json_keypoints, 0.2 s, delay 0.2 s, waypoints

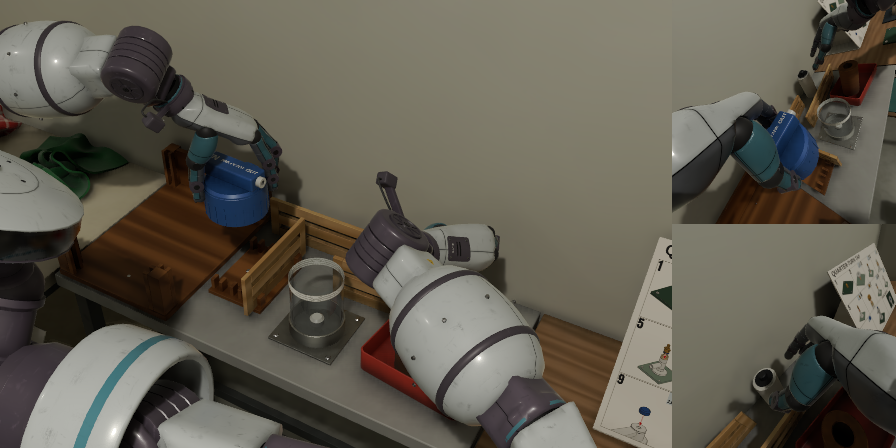R 641 -414 174, 66 25 -71, 36 -93 0, 46, tips 21 12 153, 21 103 155, 9 54 93. L 597 -58 230, 0 0 -100, -66 75 0, 93, tips 21 -3 154, 30 -119 155, 6 -115 155. Camera -311 -594 983, 73 29 -62, 37 -93 0
{"right": {"points": [561.3, -444.4, 259.0, 628.9, -383.0, 174.4, 652.6, -444.6, 174.3], "thumb": [21.4, 12.3, 153.2], "index": [21.3, 103.0, 154.8], "middle": [8.7, 54.3, 92.6]}, "left": {"points": [596.5, -57.9, 349.9, 559.5, -15.5, 229.7, 634.3, -100.7, 230.1], "thumb": [21.2, -3.4, 153.6], "index": [29.9, -119.2, 155.4], "middle": [5.5, -115.1, 154.9]}}

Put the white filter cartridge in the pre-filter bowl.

{"right": {"points": [573.8, -446.2, 254.7, 641.6, -385.6, 169.8, 665.0, -447.3, 170.0], "thumb": [21.4, 11.7, 153.2], "index": [21.3, 102.8, 154.8], "middle": [8.7, 54.7, 92.3]}, "left": {"points": [594.7, -58.5, 350.2, 563.3, -22.0, 229.7, 628.6, -96.0, 230.7], "thumb": [22.9, -41.4, 150.6], "index": [28.8, -102.7, 157.5], "middle": [6.0, -101.7, 153.4]}}
